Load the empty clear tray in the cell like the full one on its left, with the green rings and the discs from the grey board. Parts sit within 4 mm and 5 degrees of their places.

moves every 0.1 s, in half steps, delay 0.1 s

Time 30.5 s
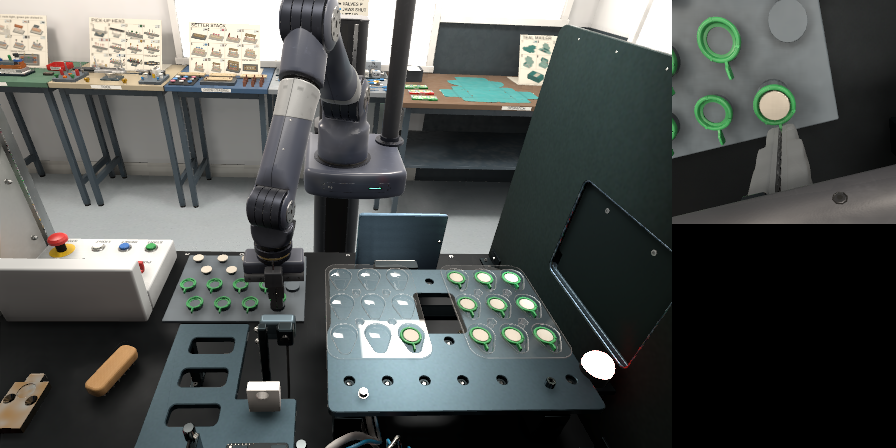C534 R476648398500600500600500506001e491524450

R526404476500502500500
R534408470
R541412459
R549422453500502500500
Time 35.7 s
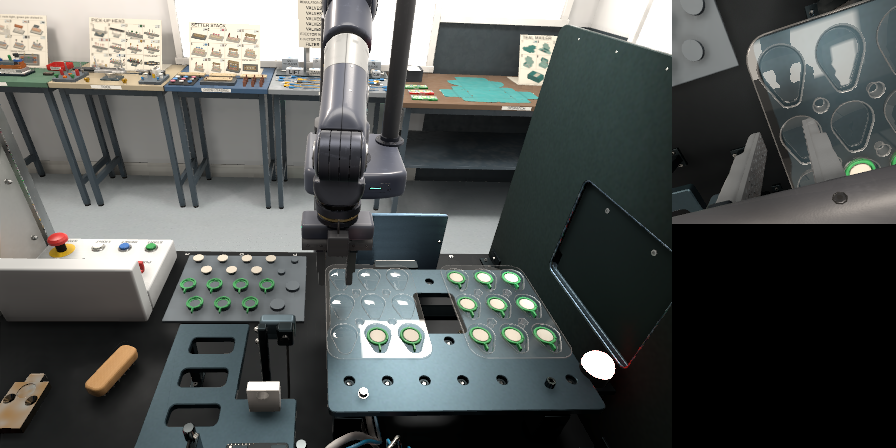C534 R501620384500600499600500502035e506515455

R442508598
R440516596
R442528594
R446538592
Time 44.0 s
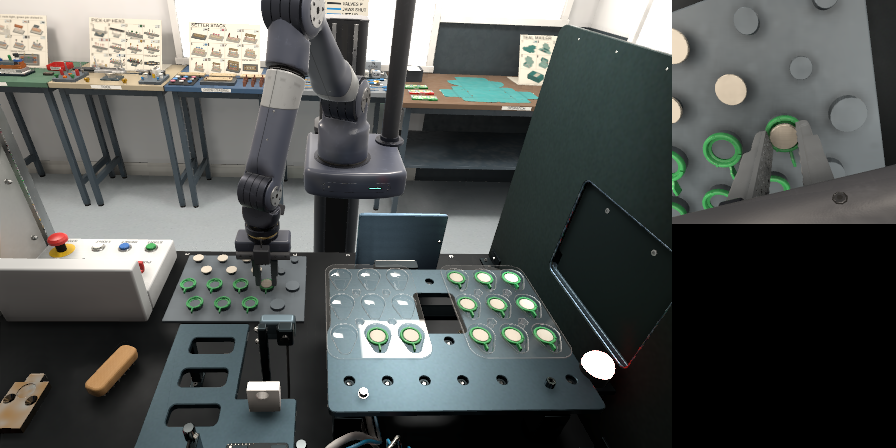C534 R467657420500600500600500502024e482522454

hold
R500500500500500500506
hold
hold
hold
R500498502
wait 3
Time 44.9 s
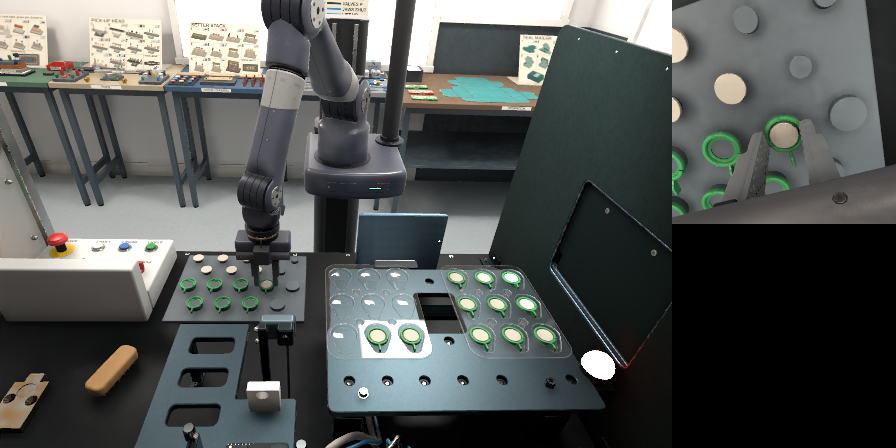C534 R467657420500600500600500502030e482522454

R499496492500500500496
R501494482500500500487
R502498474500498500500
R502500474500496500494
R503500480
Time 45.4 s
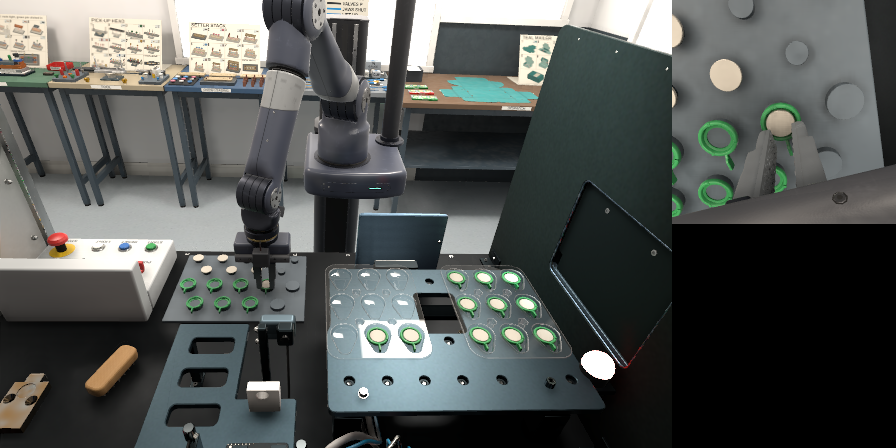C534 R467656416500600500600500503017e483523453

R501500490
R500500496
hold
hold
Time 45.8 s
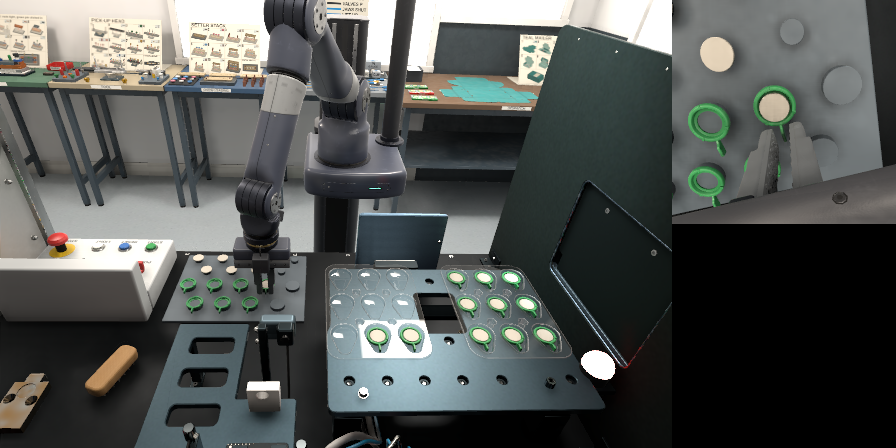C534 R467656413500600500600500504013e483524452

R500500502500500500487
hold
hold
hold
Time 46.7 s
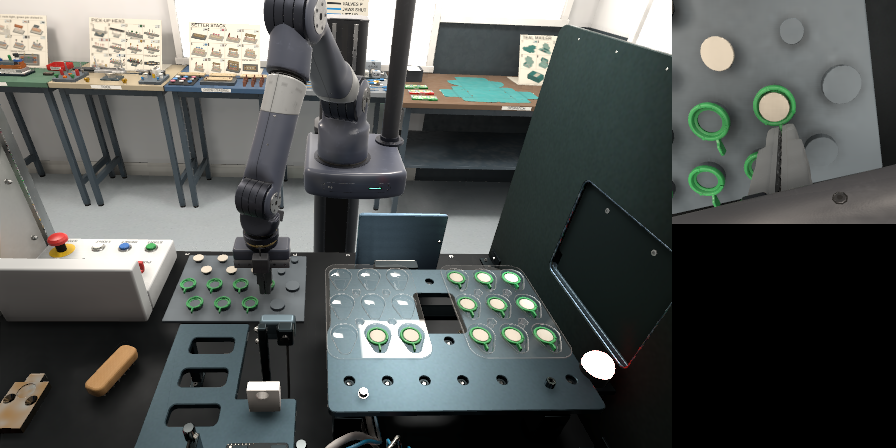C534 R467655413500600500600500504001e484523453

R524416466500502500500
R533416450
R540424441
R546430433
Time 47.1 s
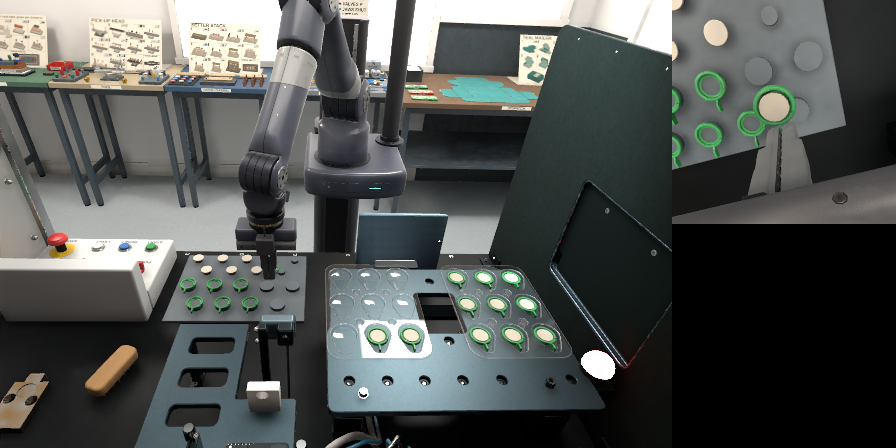C534 R473637404500600500600500503001e492514458

R547434429
R547442427500500498500
R549446425
R553456422
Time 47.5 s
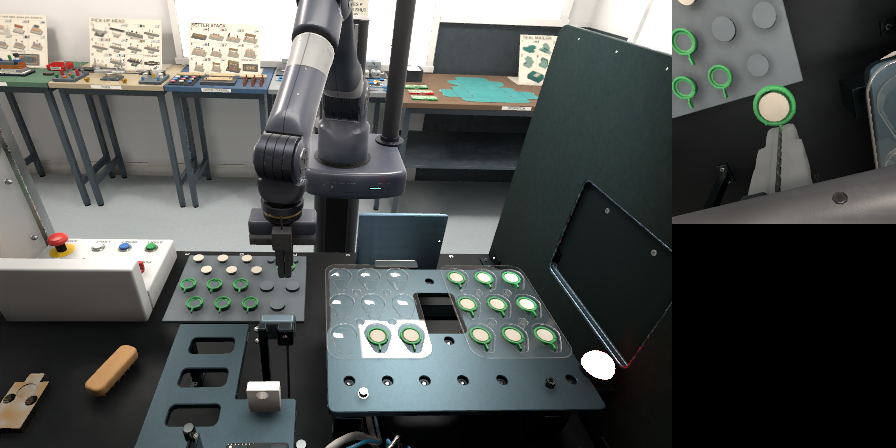C534 R483623388500600500600500503001e498516455

R555466418
R556480414
R556492414500502500500
R556500414
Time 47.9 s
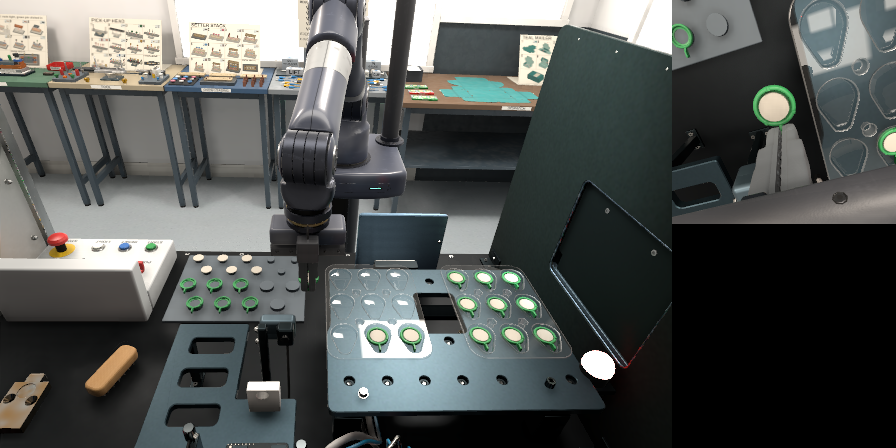C534 R493617372500600500600500503001e503523448

R555504418
R544504433
R529502454
R515500477
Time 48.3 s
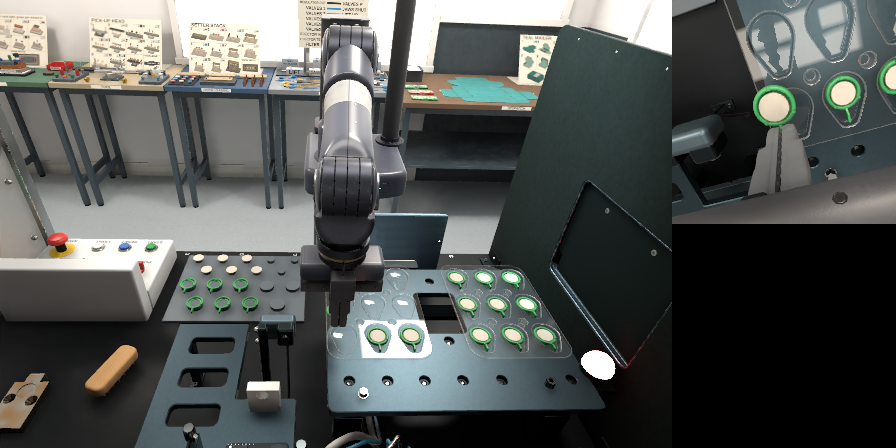C534 R505618353500600501600500502001e509543435

hold
hold
hold
R498514502
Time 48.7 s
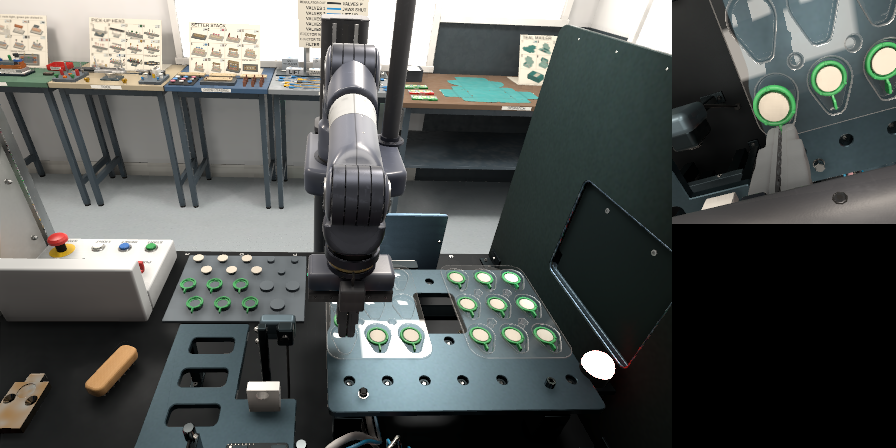C534 R507618352500600500600500502001e509545435

R498528502
R498534502
R500528502
R500520502
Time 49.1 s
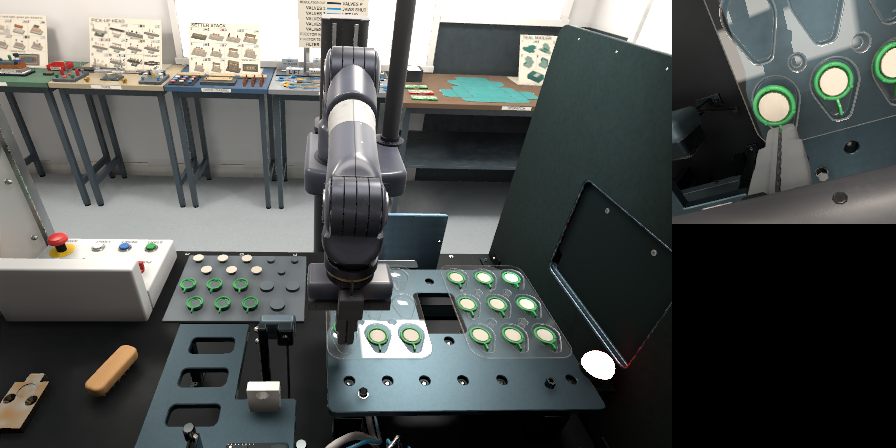C534 R506624352500600500600500502001e509547434

R500510502
hold
hold
hold
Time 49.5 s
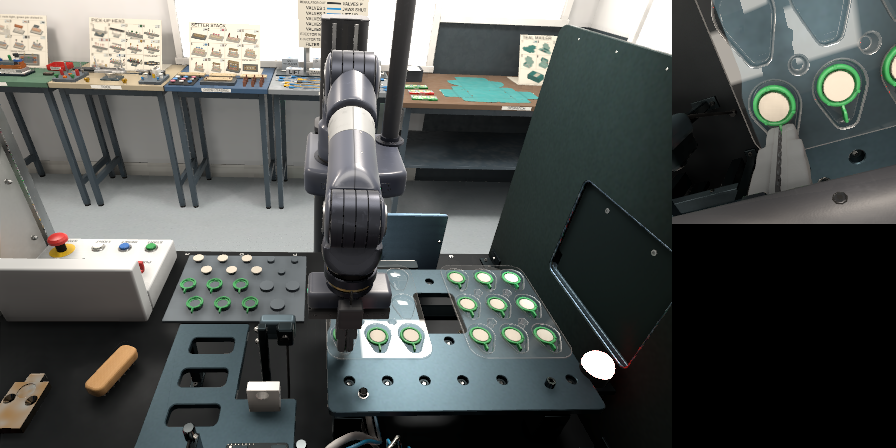C534 R507627352500600500600500502001e509547434

R498498502498500500512
R498496502
hold
hold
hold
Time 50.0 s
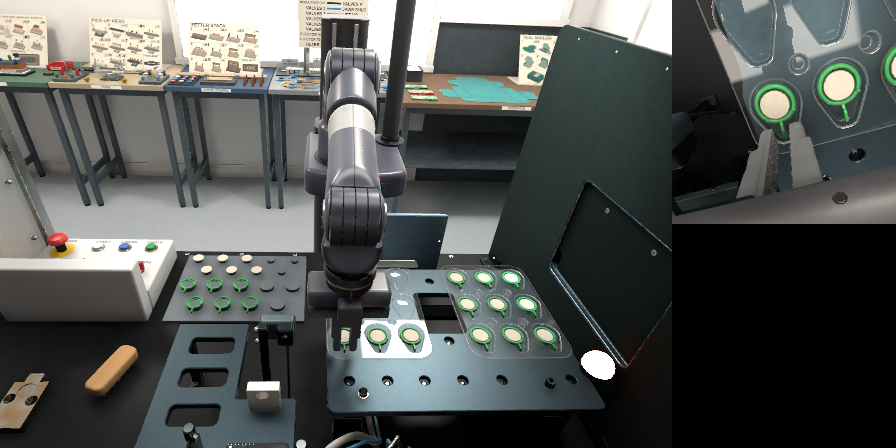C534 R506626352500600499600500502013e509546434

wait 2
R495482512500500500522
R486466527
R468464554
R453476579
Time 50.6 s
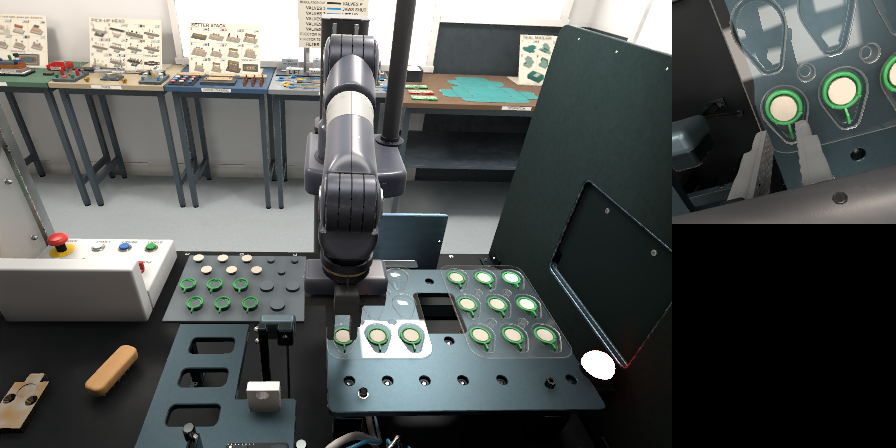C534 R504622355500600499600500502028e508541436

R444488592
R444500594
R442510598
R442514596
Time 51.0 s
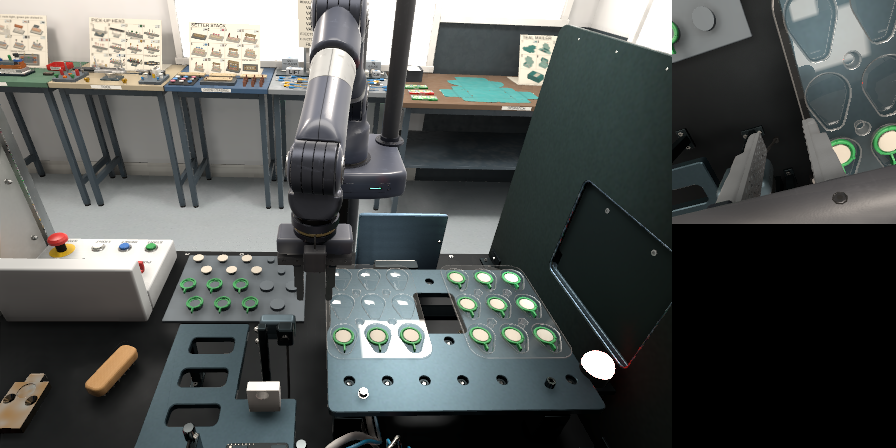C534 R491621377500600499600500502035e502520451

R444522594
R446530592
R446538592
R448542590
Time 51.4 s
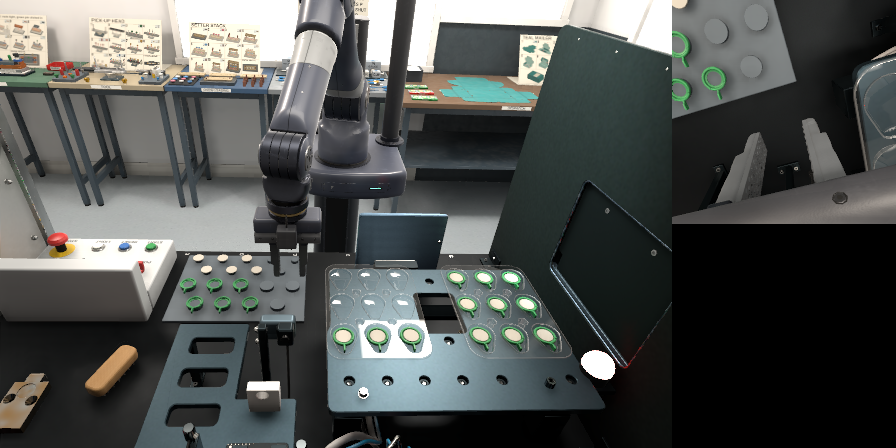C534 R481626395500600499600500502035e497514458

R448544590
R448544588
R448546590
R450548588
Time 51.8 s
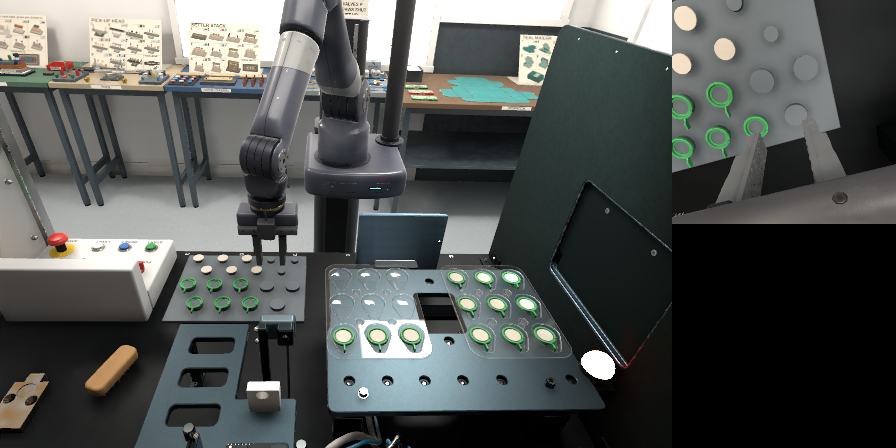C534 R469638416500600499600500502035e488511464

R451552581
R457558573
R471556550
R486548527
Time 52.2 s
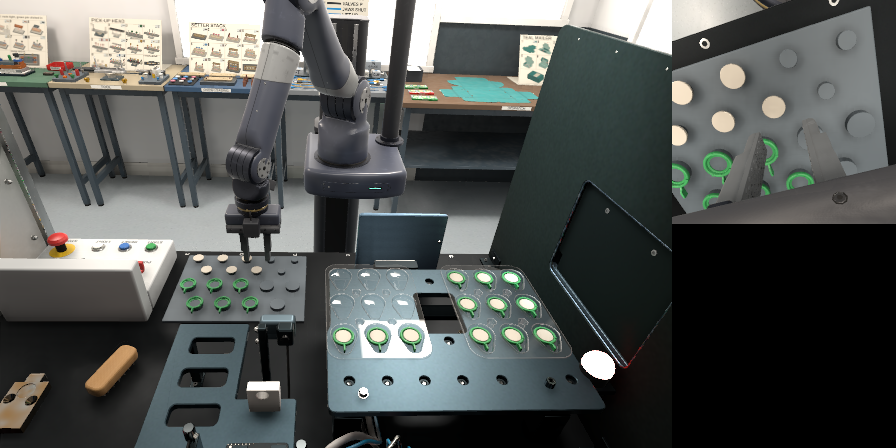C534 R460650431501600499600499502035e479515463

R495528510
R498508504
hold
hold
R500512500
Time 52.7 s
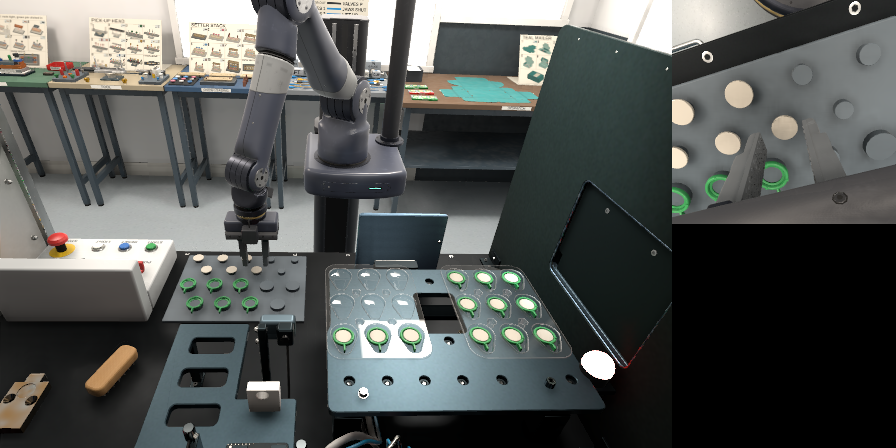C534 R459653433500600500600500502035e477517462

R500522500
R500522502
R500514502
R500508502
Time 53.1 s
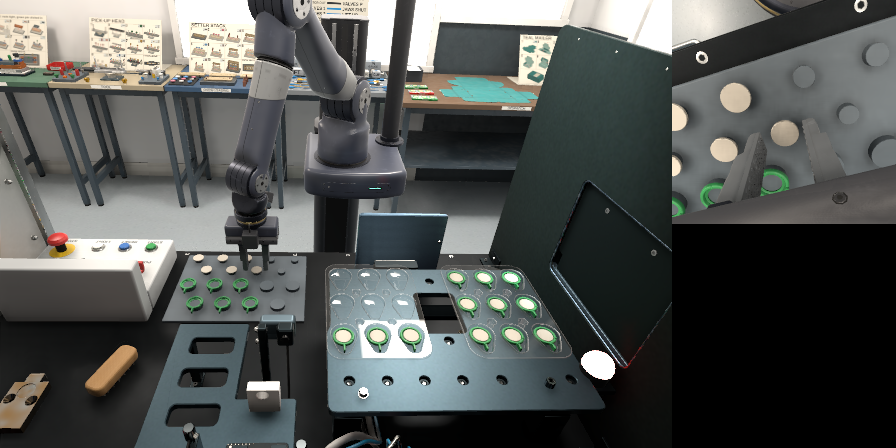C534 R459657433500600500600500502035e475520460

hold
hold
R502498500500500500487
hold
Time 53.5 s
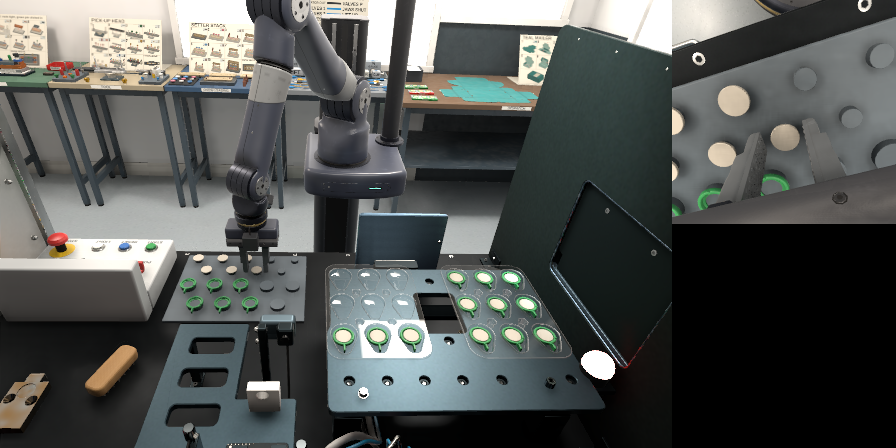C534 R459658433500600500600500502035e475520459

hold
R500500502
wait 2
R499486492
R501474478
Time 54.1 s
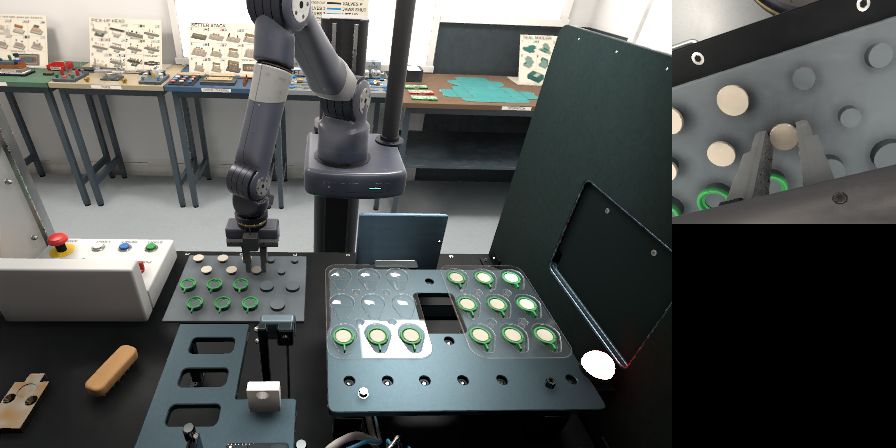C534 R459658433500600500600500502024e476520460

R503472448
R503480424
R502492412
R502498412
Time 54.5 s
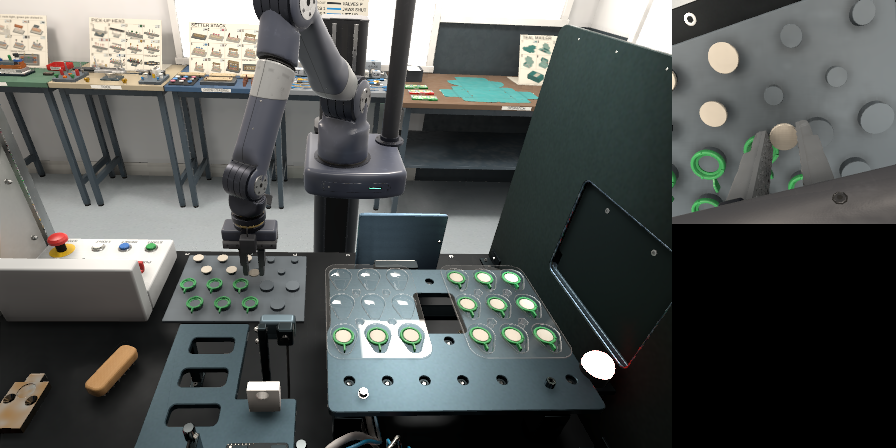C534 R460653420500600500600500502024e479521456

R503500430
R503500452
R500500476
hold
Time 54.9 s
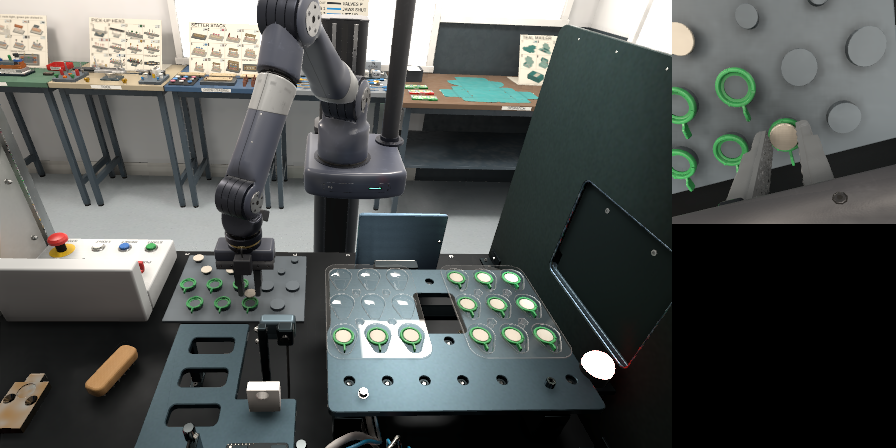C534 R460653407500600500600500502024e481526452

hold
R500498502
R500500502
R500508502
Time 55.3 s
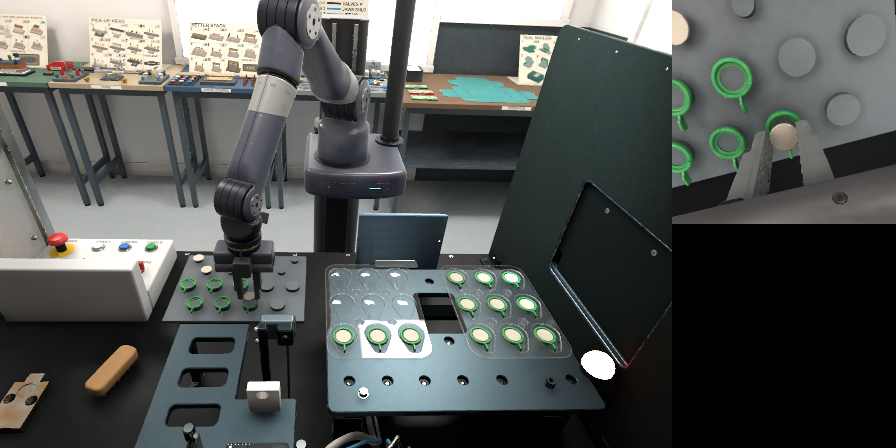C534 R460653406500600500600500502024e481526451

R500518502
R500516500
R500510500
R500504502
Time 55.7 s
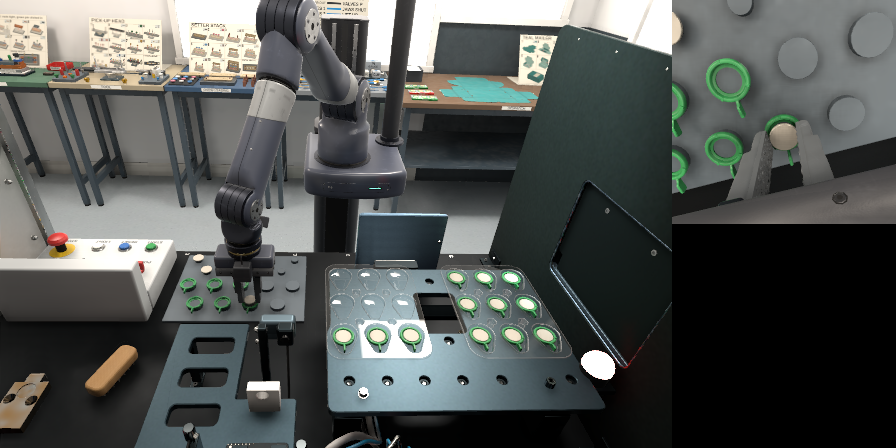C534 R460656406500600500600500502024e480528450

hold
hold
hold
R500500502500500500506
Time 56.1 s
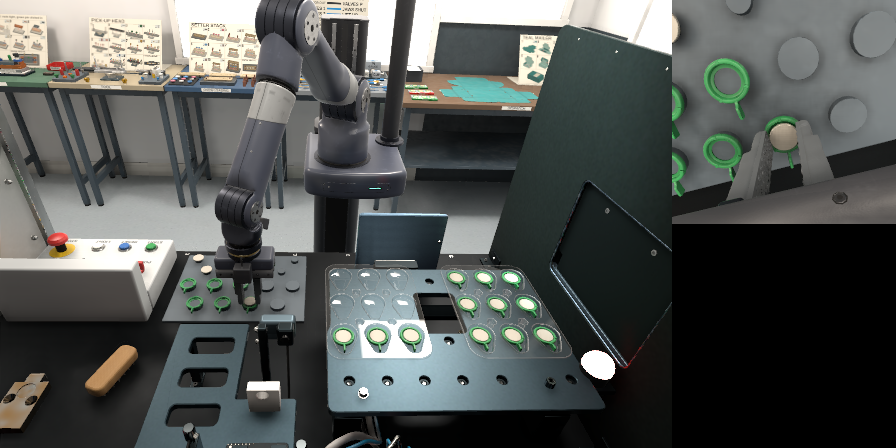C534 R460657406500600500600500502024e480528450

hold
hold
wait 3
R499496492500502500496
R499494482500506500487
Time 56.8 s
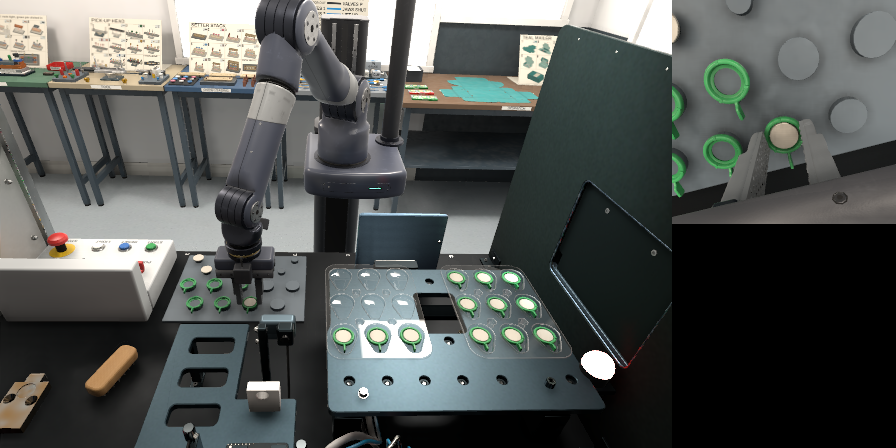C534 R460657405500600500600500501027e480529450

R498496474500508500500
R500500472500508500494
R501500478
R501500490
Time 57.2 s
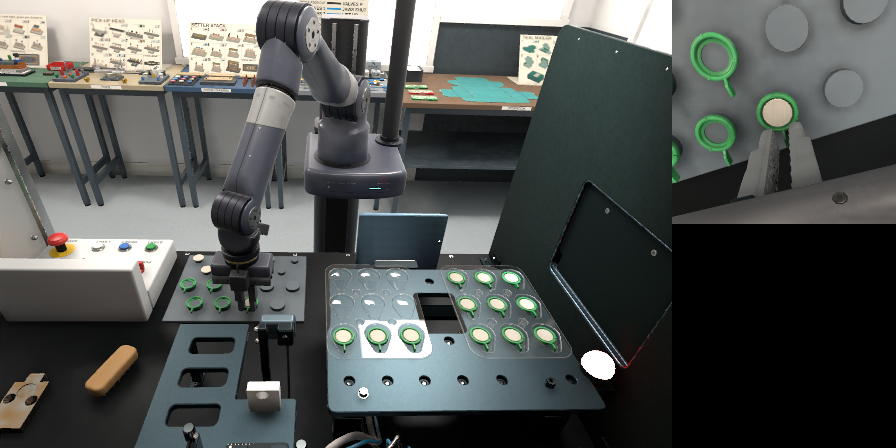C534 R459657400500600500600500496012e480531448

R500500496
hold
hold
R500498502500500500487
hold
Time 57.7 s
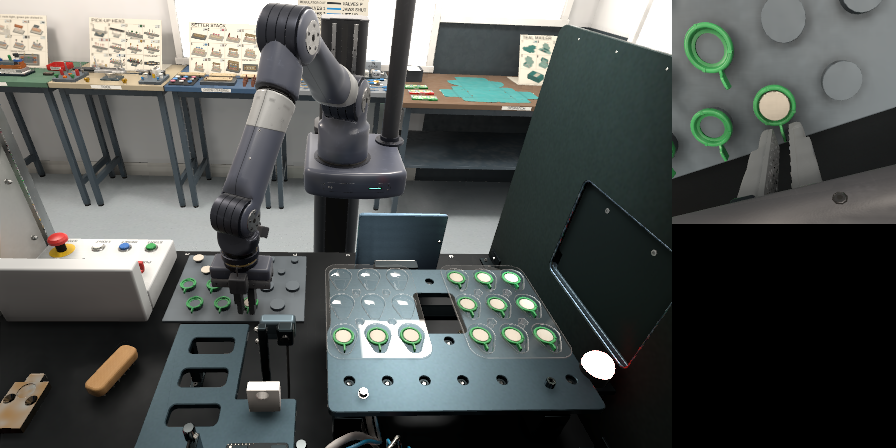C534 R459657399500600500600500497012e481532447

hold
hold
hold
hold
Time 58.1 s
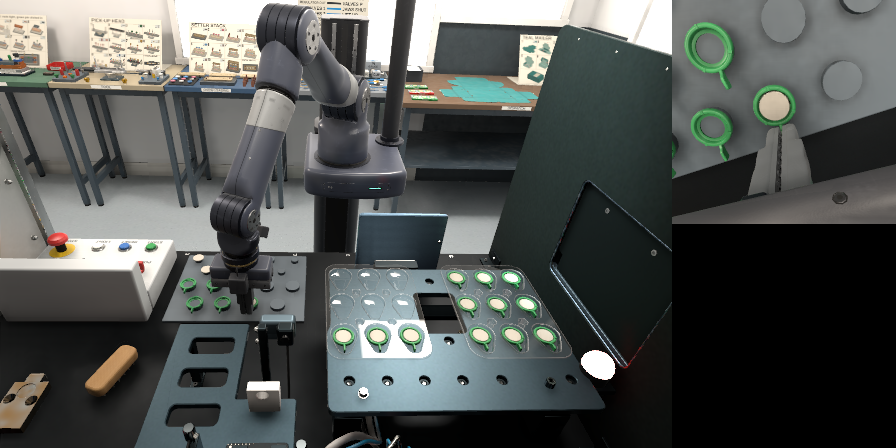C534 R459657399500600500600500497001e481532447

R502478502
R506456500
R520430495
R533418490500498500500
R547414485
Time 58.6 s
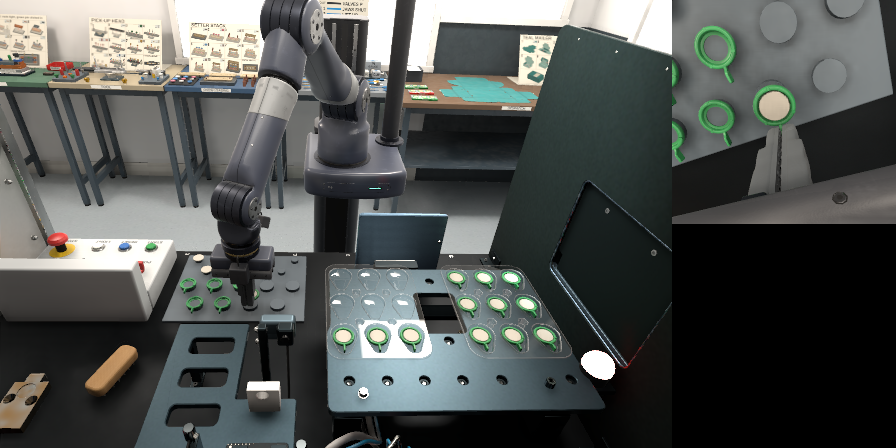C534 R462646398500600500600500497001e485524452

R559418480500498500500
R567424476500498500500
R570430473
R576436473500498500500
